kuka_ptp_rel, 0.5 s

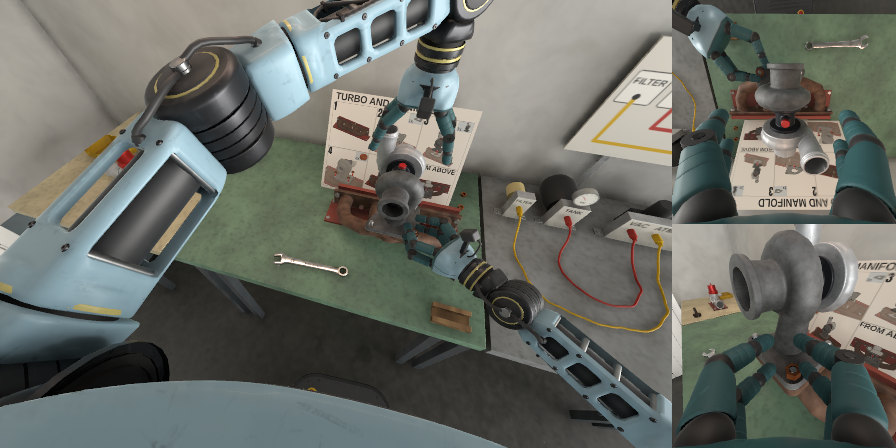R joints -2 54 -32 123 -114 7 -114, 469 -93 176, 67 72 -17, 73 -68 0, 19, tips 19 -18 131, 19 17 131, -19 25 133, -19 -17 131. L joints 102 -6 -80 48 92 -104 -40, 531 -44 347, 1 0 -100, 9 100 1, 112, tips 19 66 131, 19 -66 131, -19 -66 131, -19 66 131. Torso joints 803. Base. Head 11 54. Camera 128 13 633, 57 12 -81, 20 -98 0

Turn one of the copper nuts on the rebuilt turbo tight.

R: PTP_REL {A1 5.91, A2 9.51, A3 -7.60, A4 -0.10, A5 5.14, A6 -7.87, A7 1.48}
R: GRIP(18.7)
R: SET_middle({middle_x 0.0, middle_y -8.4, middle_z -2.8})
L: PTP_REL {A1 -0.06, A2 -0.28, A3 -0.09, A4 -0.89, A5 -0.08, A6 0.07, A7 -0.62}
